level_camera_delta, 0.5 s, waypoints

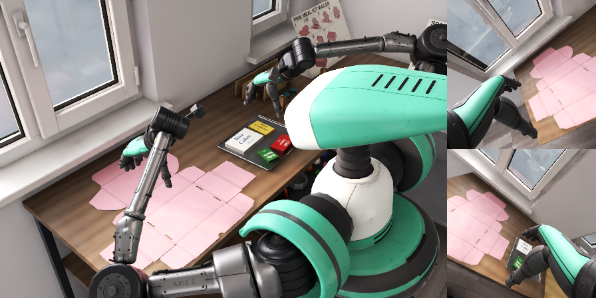R 112 669 1087, 0 100 0, -76 0 66, 96, tips 15 -12 123, 21 106 124, 4 106 125, -13 107 122, -28 104 102. L -179 680 808, 0 100 0, 76 0 -66, 96, tips 15 12 123, 21 -106 124, 4 -106 125, -13 -107 122, -28 -104 102. Base. Camera 998, 0 60 80, 100 1 0

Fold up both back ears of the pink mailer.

R500500500 L500499500500500500475i494500500m502562453r503567448l506567461 B500500500
